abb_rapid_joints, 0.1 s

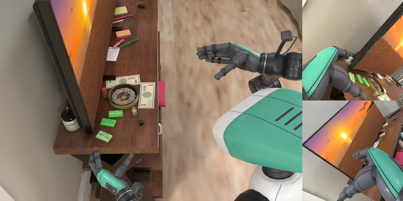R joints 94 31 -9 145 53 -104 125, 443 -85 373, 46 88 -14, 89 -46 0, 96, tips 15 -12 123, 21 106 124, 4 106 125, -13 107 122, -28 104 102. L joints 12 14 16 143 35 -43 68, 562 223 113, 67 -73 -13, -74 -65 -19, 96, tips 15 12 123, 21 -106 124, 4 -106 125, -13 -107 122, -28 -104 102. Torso joints 58. Camera 83 458 916, 51 -44 -74, -70 -72 -5
T_ROB_R: MoveAbsJ [93.5,30.9,-8.9,145.0,53.0,-104.4,125.1], vmax, fine, tool0;
T_ROB_R: g_MoveTo 96.0;
T_ROB_R: Set_thumb [15.0,-12.0,123.1];
T_ROB_R: Set_index [21.1,105.7,124.2];
T_ROB_R: Set_middle [4.0,106.3,125.3];
T_ROB_R: Set_ring [-12.5,106.7,121.6];
T_ROB_R: Set_little [-28.1,104.4,102.2];
T_ROB_L: MoveAbsJ [12.3,14.4,16.1,143.1,35.5,-42.7,67.8], vmax, fine, tool0;
T_ROB_L: g_MoveTo 96.0;
T_ROB_L: Set_thumb [15.1,12.0,123.1];
T_ROB_L: Set_index [21.1,-105.6,124.2];
T_ROB_L: Set_middle [4.0,-106.2,125.3];
T_ROB_L: Set_ring [-12.6,-106.9,121.5];
T_ROB_L: Set_little [-28.1,-104.4,102.2];
Set_torso [58.3];

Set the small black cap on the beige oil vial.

T_ROB_R: MoveAbsJ [102.1,21.3,-7.1,143.2,49.9,-114.3,122.1], vmax, fine, tool0;
T_ROB_L: MoveAbsJ [14.6,14.7,16.9,144.8,35.2,-45.1,69.4], vmax, fine, tool0;
Set_torso [34.3];
